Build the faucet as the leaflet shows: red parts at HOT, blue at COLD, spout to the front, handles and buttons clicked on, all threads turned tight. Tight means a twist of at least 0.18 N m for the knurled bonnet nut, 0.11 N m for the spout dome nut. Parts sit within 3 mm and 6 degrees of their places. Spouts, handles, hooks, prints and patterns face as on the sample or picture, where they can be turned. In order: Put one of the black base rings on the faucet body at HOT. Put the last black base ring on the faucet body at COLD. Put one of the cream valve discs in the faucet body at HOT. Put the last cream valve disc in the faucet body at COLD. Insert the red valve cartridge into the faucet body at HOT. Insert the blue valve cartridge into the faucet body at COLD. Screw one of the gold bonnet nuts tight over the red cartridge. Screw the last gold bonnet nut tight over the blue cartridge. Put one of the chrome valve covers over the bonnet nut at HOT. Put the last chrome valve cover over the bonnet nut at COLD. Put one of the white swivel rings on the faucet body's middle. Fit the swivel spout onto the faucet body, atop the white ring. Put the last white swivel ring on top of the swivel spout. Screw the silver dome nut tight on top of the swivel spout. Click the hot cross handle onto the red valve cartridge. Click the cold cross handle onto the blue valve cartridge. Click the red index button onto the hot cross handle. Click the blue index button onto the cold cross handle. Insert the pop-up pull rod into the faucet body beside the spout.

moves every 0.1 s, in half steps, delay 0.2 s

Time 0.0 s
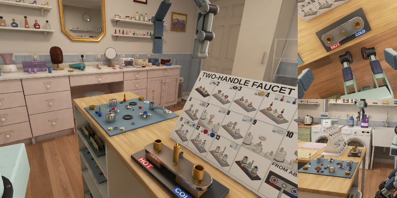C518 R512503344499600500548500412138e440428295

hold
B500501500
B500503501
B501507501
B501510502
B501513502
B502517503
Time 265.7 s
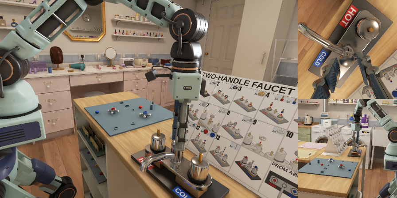C518 R520558352500600500498500600039e451456396

R498500501500442500500
R497498499500420500500
R500500500498406501500
R500500500498402501500
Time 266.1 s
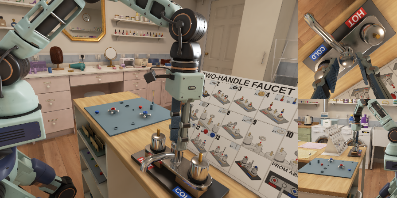C518 R520558352500600500460500592039e450454393

R500500500500402500500
R500498500501404502500
R499500498500404500500
R500500500500402500500
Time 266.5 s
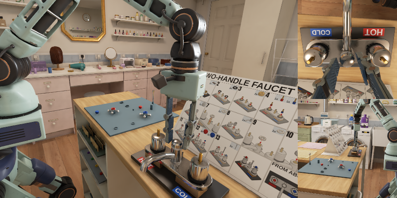C518 R520558352500600500409500541039e448451388

R500500500500402500500
R500500500500402500500
R500500500500408500500
R500500500500430500500
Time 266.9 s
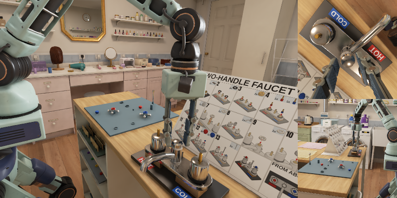C518 R520558352500600500405500468039e447449382

R500500500500456500500
R500496500500478500500
R500488500
R500480500
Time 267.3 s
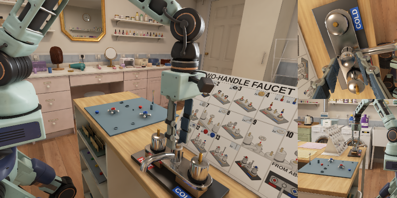C518 R520558352500600500424500435039e446448379

R496476505
R485472525
R471474543498496501496
R459486561498486501500
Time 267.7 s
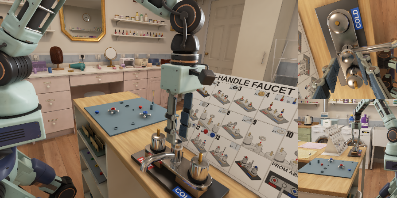C518 R518553354500600500424500435039e442446380

R452498576501478502500
R448506584501476502500
R443510587500476500500
R443512587500478500500
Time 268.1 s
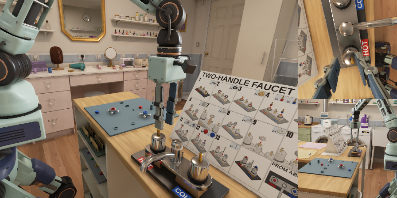C518 R508551370500600500434500425035e432439385

R442512590501480502500
R444512589501480502500
R442512590501478502500
R443512587501478502500
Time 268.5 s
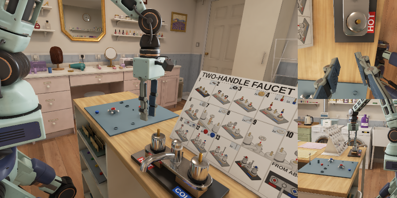C518 R495554390500600500447500415035e422435389

R441514588501478502500
R443514587500478500500
R442514590500480500500
R442516590501482502500
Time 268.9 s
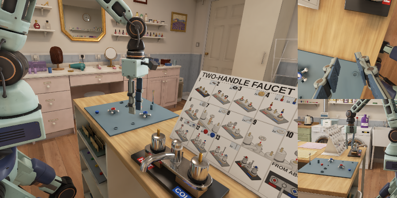C518 R482557409500600499462499407035e415433392

R444520589501480502500
R445522586503480501500
R443524587503480501500
R445526586501480502500
